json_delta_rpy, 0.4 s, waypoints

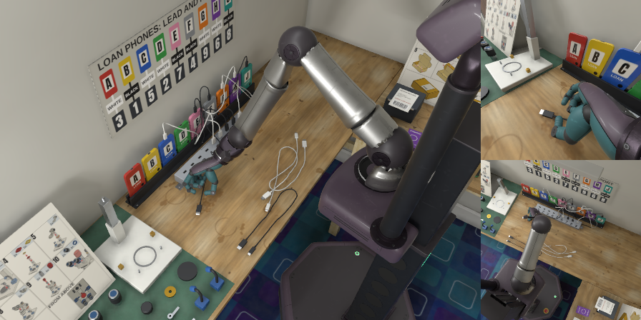R 477 311 39, -30 43 -85, 82 57 -1, 14, tips 17 27 106, 17 67 108, 7 43 74, -10 40 66, -21 39 59. Base. Camera -175 811 1168, 45 -47 -76, -72 -69 0

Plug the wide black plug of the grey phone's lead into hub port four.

{"arm": {"position": {"x": -13.2, "y": 20.3, "z": -34.3}, "rotation": {"roll": 0.0, "pitch": -0.1, "yaw": 0.0}, "grip": 0.15, "thumb": {"thumb_x": -0.4, "thumb_y": -0.5, "thumb_z": -0.2}, "index": {"index_x": -0.2, "index_y": 0.0, "index_z": -0.1}, "middle": {"middle_x": 0.0, "middle_y": 0.0, "middle_z": 0.1}, "ring": {"ring_x": 0.0, "ring_y": 0.1, "ring_z": -0.3}, "little": {"little_x": 0.3, "little_y": -0.1, "little_z": 0.0}}}
